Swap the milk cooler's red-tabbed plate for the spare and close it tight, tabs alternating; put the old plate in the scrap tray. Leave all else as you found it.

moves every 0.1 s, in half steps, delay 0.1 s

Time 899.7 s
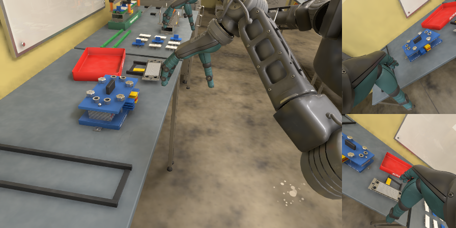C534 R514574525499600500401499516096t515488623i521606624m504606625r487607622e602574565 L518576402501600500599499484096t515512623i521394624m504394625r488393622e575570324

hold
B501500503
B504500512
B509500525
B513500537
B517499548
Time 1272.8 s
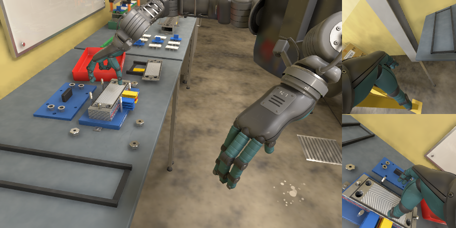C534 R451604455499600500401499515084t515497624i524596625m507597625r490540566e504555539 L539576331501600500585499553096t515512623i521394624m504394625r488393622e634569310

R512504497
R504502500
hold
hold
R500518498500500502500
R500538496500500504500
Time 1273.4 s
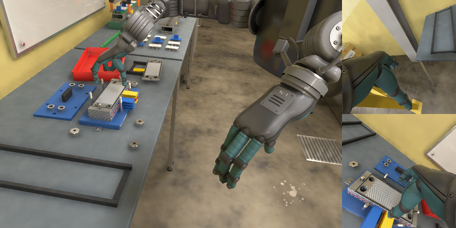C534 R454605454500600501401500515084t515497624i524596625m507597625r490540566e504556539 L539576331501600500585499553096t515512623i521394624m504394625r488393622e634569310

R500544496
R500538498
R498528498
R498518500
R500510502
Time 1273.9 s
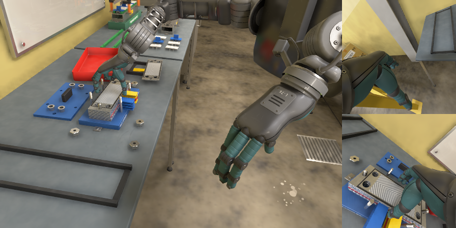C534 R454614453498600501401498515084t515497624i524596625m507597625r490540566e504559538 L539576331501600500585499553096t515512623i521394624m504394625r488393622e634569310

R500508502
R500506502
R500502502
hold
hold
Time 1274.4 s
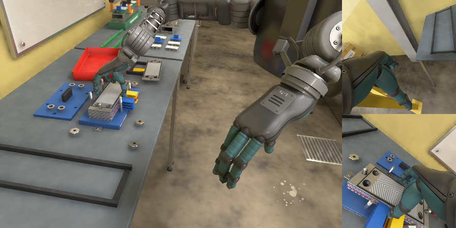C534 R454616454498600501401498515084t515497624i524596625m507597625r490540566e504559538 L539576331501600500585499552096t515512623i521394624m504394625r488393622e634569310

hold
Rt500507500i500494500m500495500
hold
Ri500494500m500495500
Rt499506500i500499500m500495500
Rt499502500m500495500
Rt499503501i500498501m500499500
Rt500512501i500493501m500496500r500500499
Rt501521499i499489500m500492499r500500497
Rt501527498i499487500m500489499
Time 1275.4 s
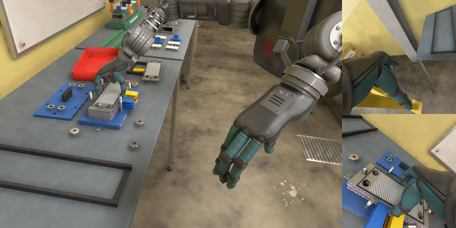C534 R454616454498600501401498515073t515503624i524590626m506591625r490540566e504559538 L539576331501600500585499553096t515512623i521394624m504394625r488393622e634569310

Rr500500497
Ri499487500m499488499r500500497
hold
Rr500500497
hold
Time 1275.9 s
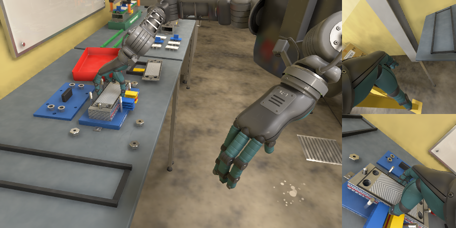C534 R454616454498600501401498515070t515504624i524590626m506590625r490540561e504559538 L539576331501600500585499553096t515512623i521394624m504394625r488393622e634569310

R500500500r500501497
hold
R500496498
R500492498500502500500r500501498
R500486498
R500488500
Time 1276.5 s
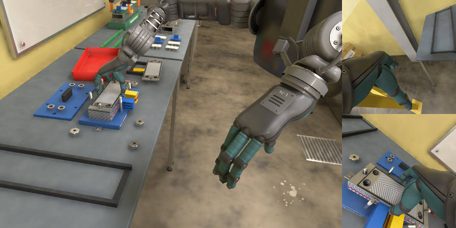C534 R454615454498600501401498515070t515505624i523590625m506590625r490541557e504559538 L539576331501600500585499552096t515512623i521394624m504394625r488393622e634569310

hold
hold
R498498500
hold
R498494500
